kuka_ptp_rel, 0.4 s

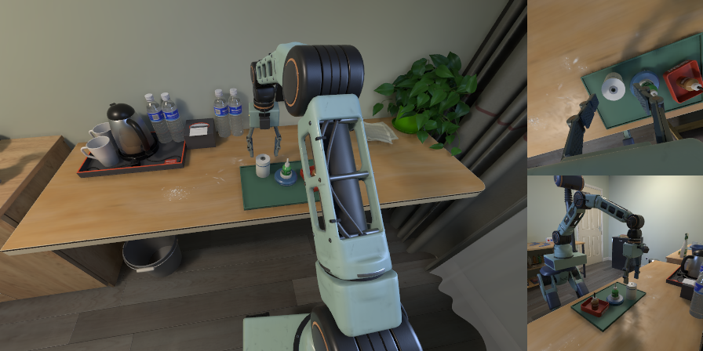R joints -6 45 4 70 -3 66 10, 632 90 124, -1 0 -100, 0 -100 0, 78. Torso joints 262. Camera 0 130 649, 69 -4 -72, -6 -100 0

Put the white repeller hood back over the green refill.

PTP_REL {A1 -0.29, A2 0.62, A3 0.01, A4 -0.50, A5 -0.06, A6 -0.11, A7 0.29}
